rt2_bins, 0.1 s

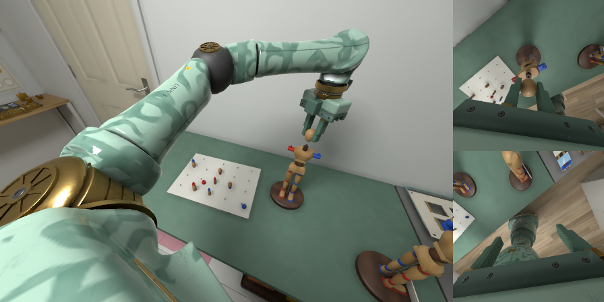R 379 -162 403, 0 0 -100, 0 -100 0, 110. L 589 192 313, -1 0 -100, -35 -94 1, 30. Base. Head 48 40. Camera 130 63 587, 51 57 -64, 74 -67 0

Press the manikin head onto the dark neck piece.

0 128 128 128 128 128 128 0 127 127 124 128 128 128 209 128 128 128 128 128
